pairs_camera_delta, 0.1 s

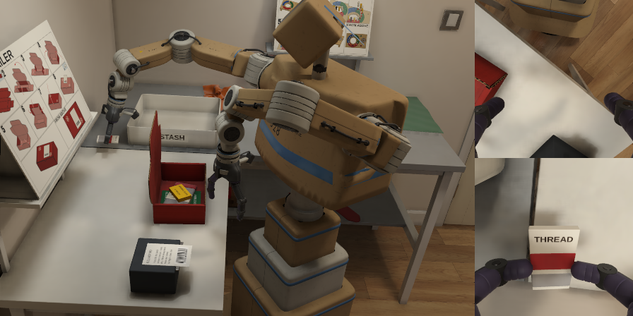R -473 -66 1662, -34 82 46, 13 52 -84, 34, tips 0 -27 130, 0 23 131. L -32 127 1248, -5 86 52, 66 42 -62, 101, tips 0 59 146, 0 -59 147. Base. Camera 1680, 6 -85 -52

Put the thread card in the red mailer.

R: position x=+57 y=+0 z=-16 rotation rx=+1.1 ry=-1.5 rz=-6.1 grip=-15 thumb thumb_x=+0 thumb_y=+3 thumb_z=-1 index index_x=+0 index_y=-7 index_z=-3 | L: position x=+1 y=-1 z=+0 rotation rx=+0.0 ry=-0.1 rz=+0.1 grip=-1 thumb thumb_x=+0 thumb_y=+0 thumb_z=+0 index index_x=+0 index_y=+0 index_z=+0 | base forward=+0 left=+0 turn_left=+0.0
